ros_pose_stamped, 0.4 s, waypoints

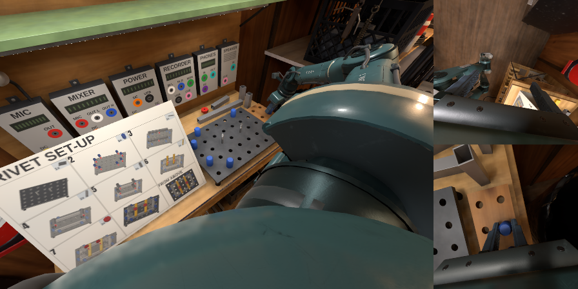R 333 -737 51, 33 -6 -94, -18 -98 0, 25. L 272 309 213, 1 -1 -100, 100 -7 1, 110. Base. Head -49 48. Camera 81 -59 550, 44 -50 -74, -75 -66 0
right_pose: {position: {x: 0.3329, y: -0.7371, z: 0.0511}, orientation: {x: 0.981, y: -0.089, z: 0.172, w: 0.015}}
right_gripper: {position: 0.0247}
left_pose: {position: {x: 0.2724, y: 0.3092, z: 0.2129}, orientation: {x: 0.731, y: 0.682, z: 0.002, w: 0.006}}
left_gripper: {position: 0.1100}
base: {forward: 0.0000, left: 0.0000, turn_left: 0.000}
head: {pan: -0.850, tilt: 0.840}

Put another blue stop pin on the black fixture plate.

right_pose: {position: {x: 0.3329, y: -0.7370, z: 0.0561}, orientation: {x: 0.981, y: -0.088, z: 0.172, w: 0.015}}
right_gripper: {position: 0.0000}
left_pose: {position: {x: 0.2726, y: 0.3091, z: 0.2128}, orientation: {x: 0.733, y: 0.680, z: 0.003, w: 0.003}}
base: {forward: -0.0002, left: 0.0000, turn_left: 0.000}
